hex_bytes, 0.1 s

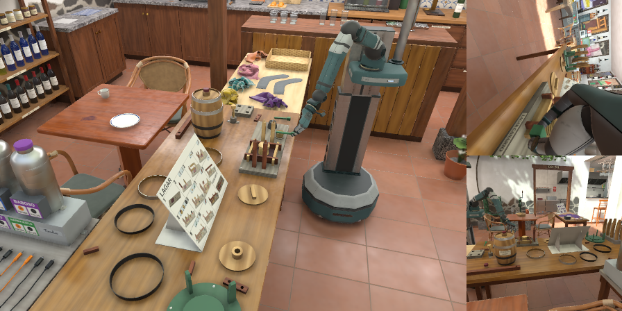R 329 948 1564, -57 82 9, -23 -5 -97, 6, tips 16 30 124, 16 59 126, 6 44 66. Base. Camera 1049, 0 57 82, 100 0 0

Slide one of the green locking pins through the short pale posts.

7F380280D800800800FFF80080080080080080080180180F800800800
